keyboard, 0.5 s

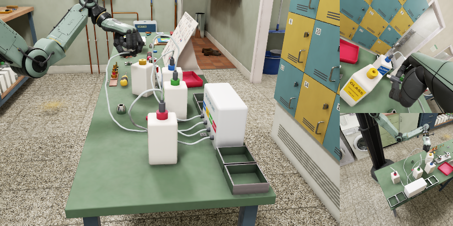R -151 326 1171, 23 96 -19, 90 -28 -33, 5, tips 24 39 128, 24 71 130, 8 55 75, -14 52 67. Camera 516, 0 45 90, 100 0 0

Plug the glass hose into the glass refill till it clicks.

> d14 r10 w17 k15 q13 j4 x5
